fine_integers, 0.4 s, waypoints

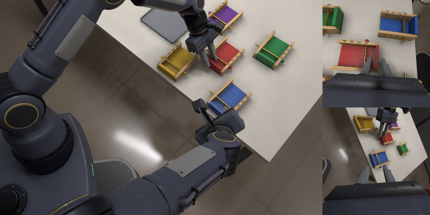R 551 138 963, 26 61 -75, 83 27 50, 40. L 603 394 837, 31 -41 -86, -79 -61 0, 28. Camera 380 -94 1639, 3 39 -92, 99 -15 -3
55129,13756,96284,-15019,-24129,-10524,3988,60267,39416,83740,25292,-12365,7007,2846

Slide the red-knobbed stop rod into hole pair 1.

55130,13745,96289,-15019,-24128,-10527,3989,58958,41050,90276,25283,-12355,6996,3546
